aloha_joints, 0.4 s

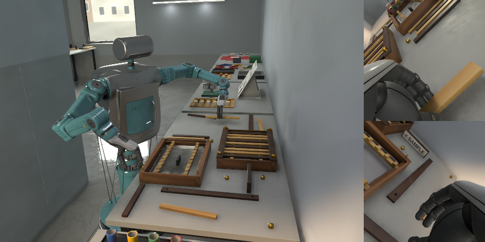R joints 61 58 -26 79 79 -79 -26, 583 -428 138, 0 0 -100, 85 52 0, 26, tips 15 26 124, 24 68 125, 6 67 125. L joints 107 105 -110 97 125 -65 -81, 341 505 45, 0 0 -100, -50 86 0, 17, tips 15 -31 125, 24 -63 125, 7 -63 126. Torso joints 231. Base. Camera 1465 -1082 686, -64 69 -33, 74 67 -4
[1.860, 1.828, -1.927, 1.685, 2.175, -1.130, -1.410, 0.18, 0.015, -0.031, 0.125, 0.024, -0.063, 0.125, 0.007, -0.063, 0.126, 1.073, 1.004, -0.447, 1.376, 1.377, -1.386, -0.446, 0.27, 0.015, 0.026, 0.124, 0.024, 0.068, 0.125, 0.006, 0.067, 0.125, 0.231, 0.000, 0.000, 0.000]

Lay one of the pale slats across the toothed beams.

[1.838, 1.814, -1.881, 1.825, 2.118, -1.066, -1.255, 0.03, 0.016, -0.046, 0.120, 0.023, -0.058, 0.124, 0.006, -0.055, 0.123, 1.073, 1.004, -0.447, 1.376, 1.377, -1.386, -0.446, 0.28, 0.015, 0.025, 0.125, 0.024, 0.068, 0.126, 0.006, 0.067, 0.125, 0.231, 0.000, 0.000, 0.000]
